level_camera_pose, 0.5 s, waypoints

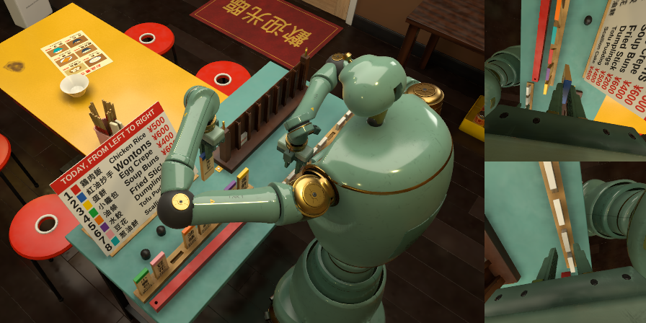R 175 1233 891, 0 100 0, 78 0 -62, 31. L -99 1037 800, 0 100 0, -77 0 63, 11. Base. Camera 2119, 0 80 60, 100 -1 0
R544808473500600500578500438031 L475759450500600500423500563011 B500500500

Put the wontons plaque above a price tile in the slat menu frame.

R544811473500600500578500438031 L502752491500600500423499563000
